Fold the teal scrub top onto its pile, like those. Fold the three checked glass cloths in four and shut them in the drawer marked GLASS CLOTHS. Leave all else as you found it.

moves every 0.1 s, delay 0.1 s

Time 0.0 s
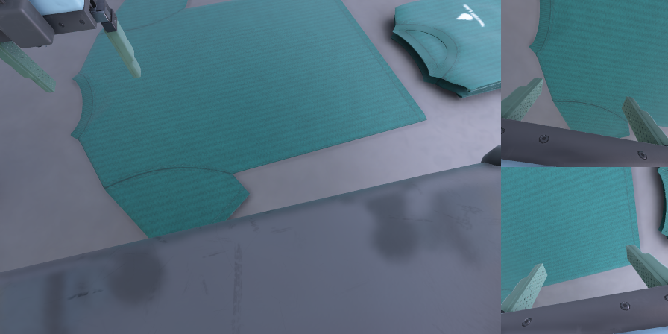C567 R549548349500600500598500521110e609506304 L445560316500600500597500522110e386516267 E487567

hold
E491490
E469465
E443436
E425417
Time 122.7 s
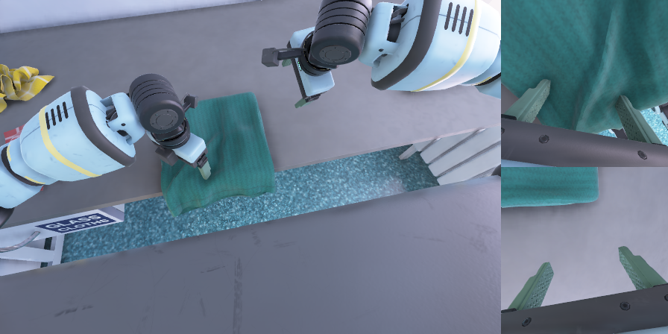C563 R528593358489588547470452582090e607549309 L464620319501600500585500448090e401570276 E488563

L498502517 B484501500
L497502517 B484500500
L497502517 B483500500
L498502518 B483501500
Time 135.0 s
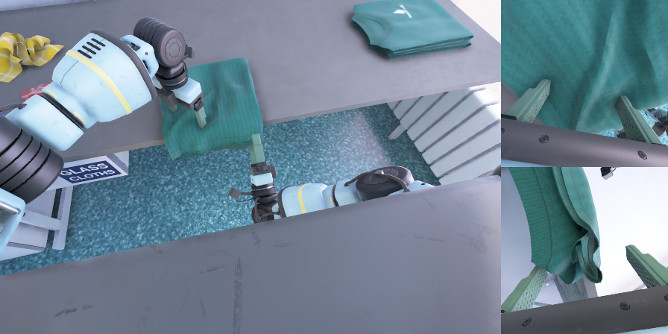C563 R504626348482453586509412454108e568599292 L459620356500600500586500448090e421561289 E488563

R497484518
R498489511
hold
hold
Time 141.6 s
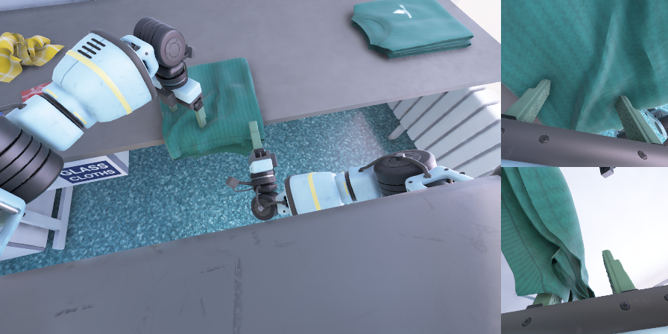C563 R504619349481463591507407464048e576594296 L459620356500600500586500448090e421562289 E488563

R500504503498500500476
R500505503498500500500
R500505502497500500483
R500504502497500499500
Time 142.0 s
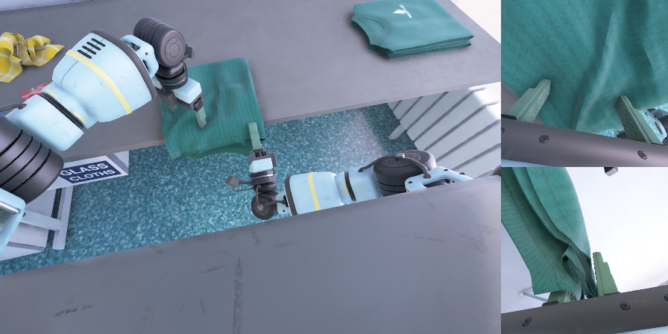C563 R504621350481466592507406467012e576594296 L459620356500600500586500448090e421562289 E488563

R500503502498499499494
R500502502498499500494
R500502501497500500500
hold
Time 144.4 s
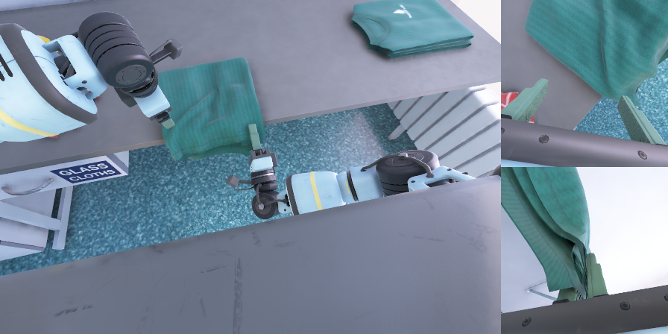C563 R504622351481470593506405471009e577594296 L446597344483589543548545425096e393553277 E488563

L492494484510512507500
L493495484510512507503
L495496485509511507500
L497497486509511506500
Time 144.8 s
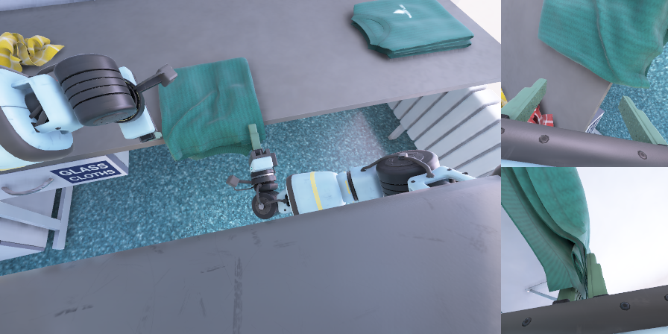C563 R504622351481470593506405471009e577594296 L443594337483579559528561426099e384552269 E488563

L499497487510510506500
L501498488511509506503
L502501490513505505500
L502504491515501504500
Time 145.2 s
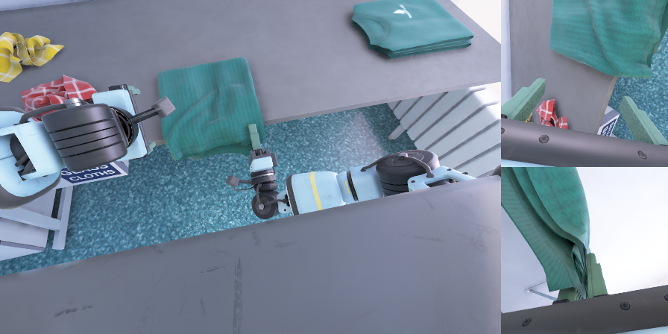C563 R504622351481470593506405471009e577594296 L443593332485568571514573433102e380553265 E488563

L504509491516500503500e501515495
L505512490516500503503
L506515491516500503500
L507519491517500503500
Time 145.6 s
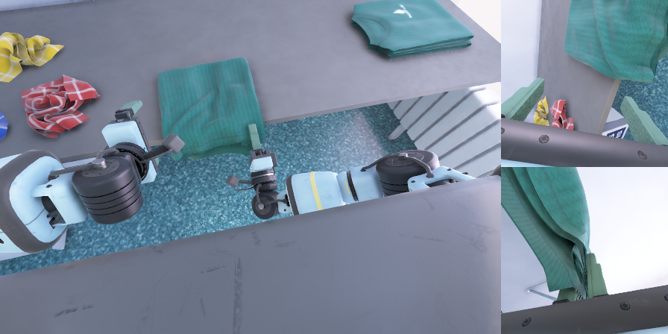C563 R504622351481470593506405471009e577594296 L445599328482546587509589455105e381563261 E488563

L508522491517500504500
L509524490516500504503
L510527490516500503500e517527498
L511529490517500503500e520528499
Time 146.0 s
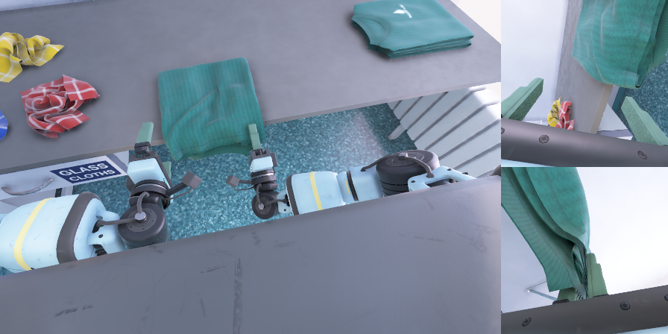C563 R504622351481470593506405471009e577594296 L448608324480525595505597475108e385573260 E488563

L512530491517500503500e523530498
L512529491515500503500e523528497
L508517494509500502500
L503505498503500501500
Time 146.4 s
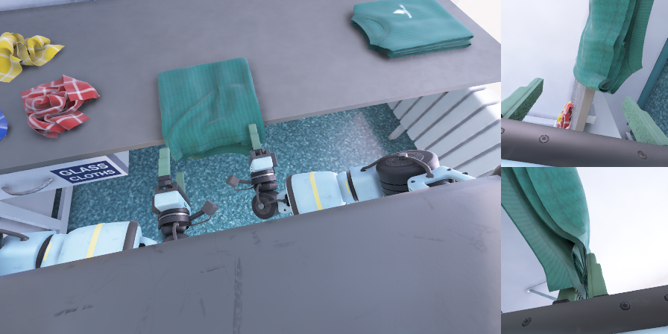C563 R504622351481470593506405471009e577594296 L453621320479501598500600499108e396587259 E488563

L500500500
hold
L500502500501500500500
L502513502506500501500
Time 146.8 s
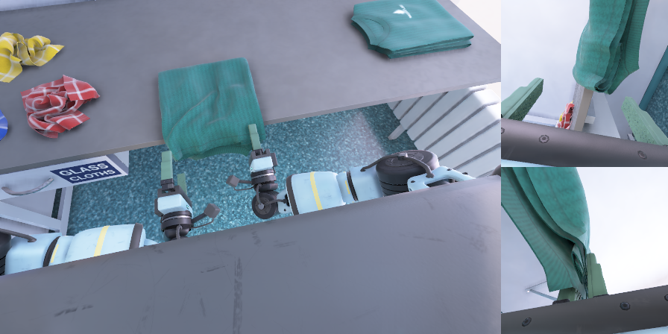C563 R504622351481470593506405471009e577594296 L453621320479500598500600500108e396587258 E488563

L504524504512501502500
L504526506515501503500e524525491
L503521508515500503500e525523492
L502515509514500503500
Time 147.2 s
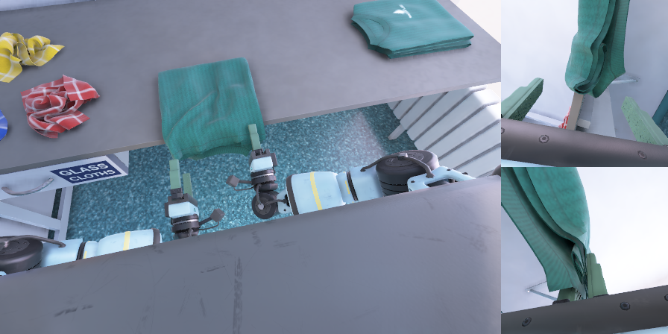C563 R504622351481470593506405471009e577594296 L455631323480478596496598521108e406596256 E488563

L501509511514500503500
L500503512512500503500
L498497515510500502500
L496492519508500502500
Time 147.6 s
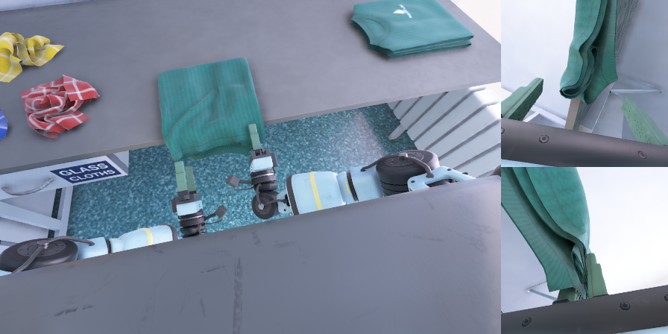C563 R504622351481470593506405471009e577594296 L455633328482460590492591540108e415600257 E488563

L495489523506500501500
L495486524504500501500
L495485523503500501500
L495484520
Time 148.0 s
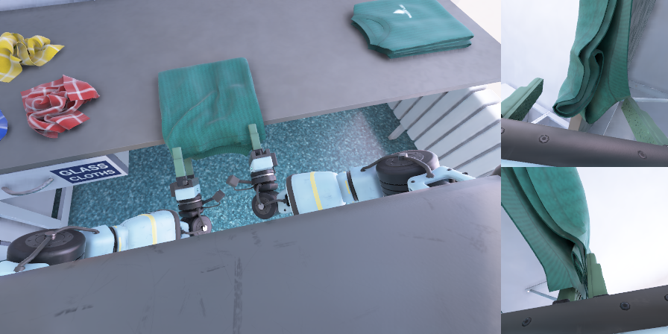C563 R504622351481470593506405471009e577594296 L453627338483453586490588547108e417598261 E488563

L496484517e495489511
L498490510500500500500
hold
L500500500
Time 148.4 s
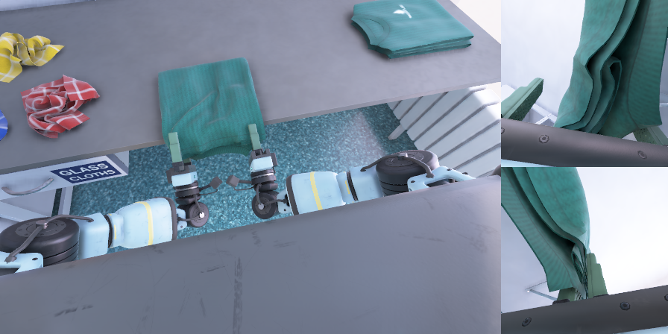C563 R504622351481470593506405471009e577594296 L452623343483452586490588547108e416595264 E488563

hold
L500499499
L502498494
L503496489
L503496488
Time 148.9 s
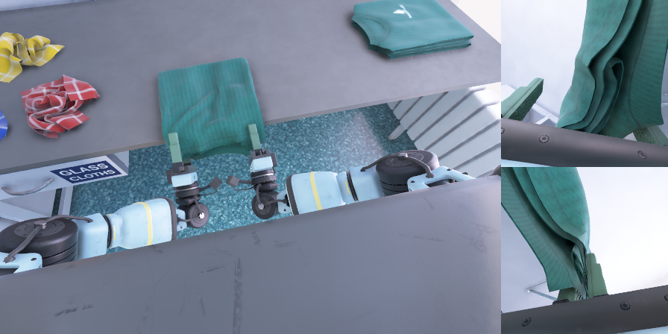C563 R504622351481470593506405471009e577594296 L452622341483452586490588547108e415595264 E488563

L503497489500500500492
L502498491
L502500492500500500486
L502501493
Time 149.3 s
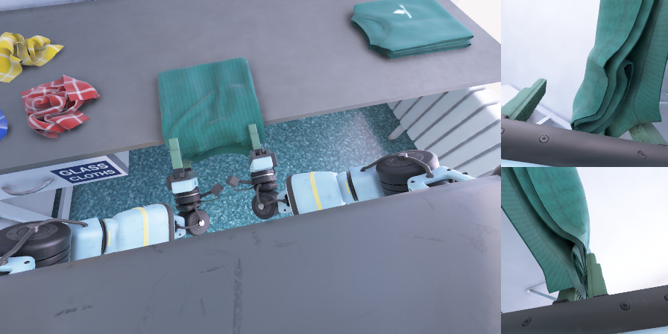C563 R504622351481470593506405471009e577594296 L453621337483452586490588547093e413595262 E488563

L502502493501500500491
L501501495500500500500
L501501498498500499490
L500500500497500499500
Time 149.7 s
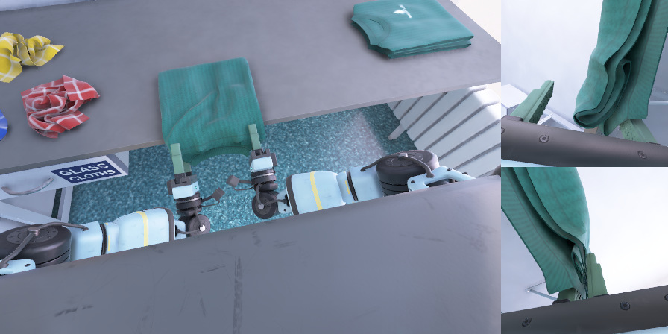C563 R504622351481470593506405471009e577594296 L454621334483452586490588547081e413596262 E488563

L499499501496500499490
L499498503496500499500
L499498504496500499491
L499497504495500500500
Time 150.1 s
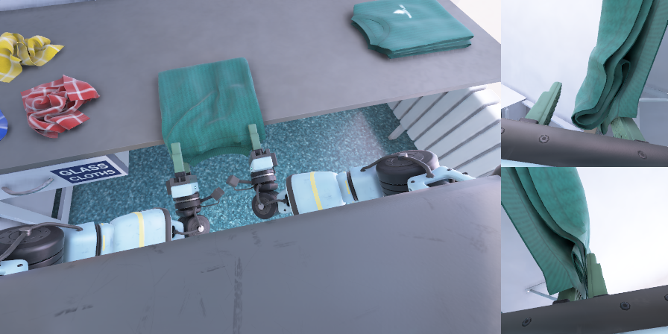C563 R504622351481470593506405471009e577594296 L454621335482458589492591542061e411594261 E488563

L499497505496500500500
L499498504498500499500e498496504
hold
hold
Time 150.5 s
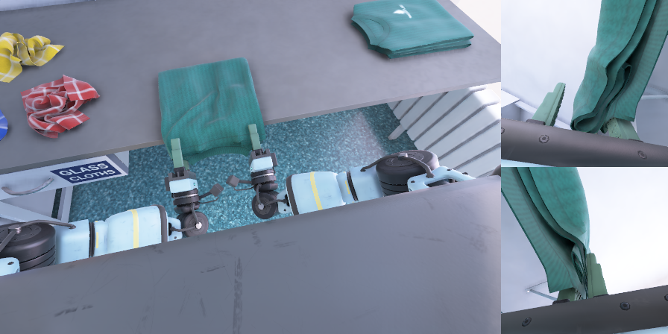C563 R504622351481470593506405471009e577594296 L453620337482463591493593537052e408592263 E488563

hold
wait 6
L500503501498500500487
L500505502497499500474
L499505502497499500500
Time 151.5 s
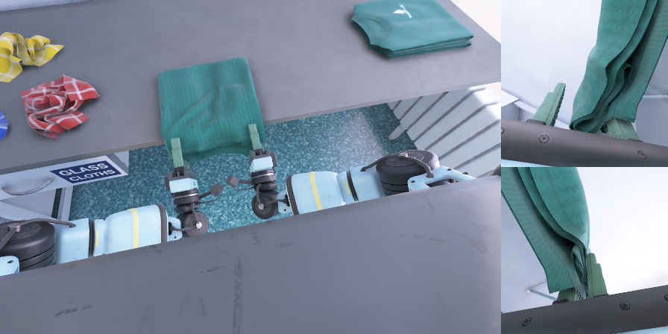C563 R504622351481470593506405471009e577594296 L453621337481464592493593535038e409593262 E488563

L500505502498500500490
L500504502498500500490
L500504502497500500490
L500503501497500499492
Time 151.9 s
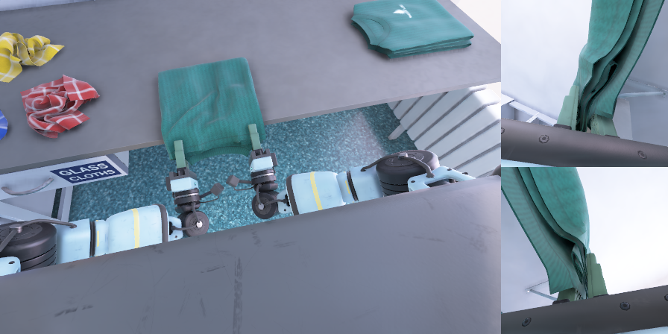C563 R504622351481470593506405471009e577594296 L453623338481468593493595532012e409593262 E488563

L499501501498500499494
hold
L500501500499500500500
hold
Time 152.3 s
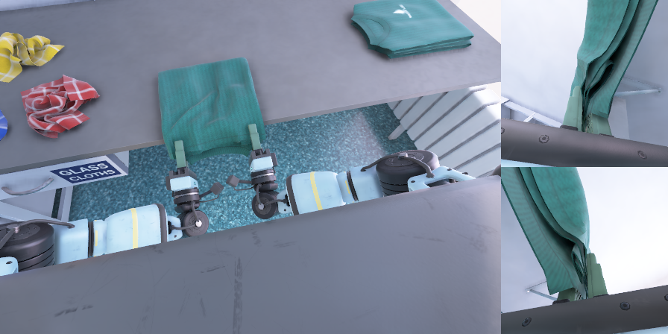C563 R504622351481470593506405471009e577594296 L453623338480470593494595529007e408593262 E488563

hold
hold
hold
hold
hold
hold
hold
L500500501
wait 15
R500493500495500499500 L499493501495500499500
R500486499489500497500 L499486503490500498500
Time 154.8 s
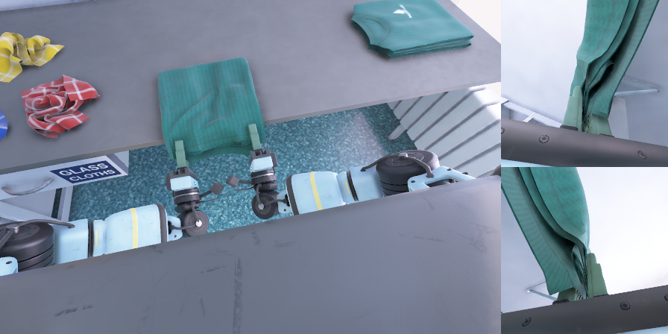C563 R504622351481471594506404472009e578593296 L453623338480472594494596528007e407592262 E488563

R500482499487500497500 L499482504488500498500
R500483499488500497500e514485509 L499482504488500497500e483483504
R500482501488500497500 L499482504488500497500e484482505
R500482502488500497500 L499481505488500498500
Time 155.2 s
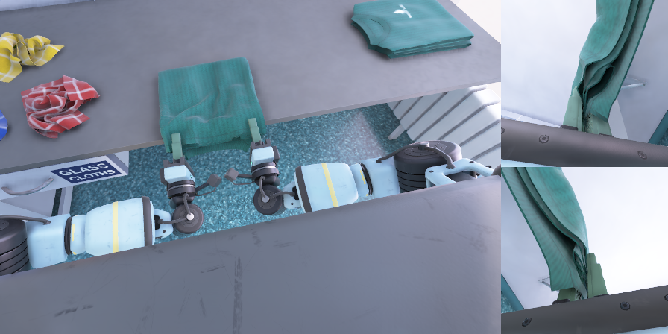C563 R504614350480490597502401490009e585587300 L453615340480490597498599510007e399584264 E488563

R499482504488500497500 L499481506488500498500
R499481505487500497500 L499481508488500497500
R499481507487500498500 L498481508487500497500
R498481509488500498500 L498480508487500498500
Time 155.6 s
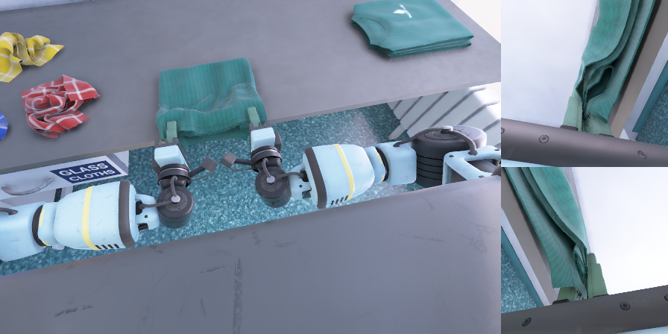C563 R504606352480510597498401510009e589581304 L452607342480509597502600491007e394577265 E488563

R498480510488500497500e501480512 L497480509488500498500e492479508
R498479510487500497500 L498480510488500497500
R498479510487500497500 L498479510487500497500
R498479510487500497500 L497479509487500498500
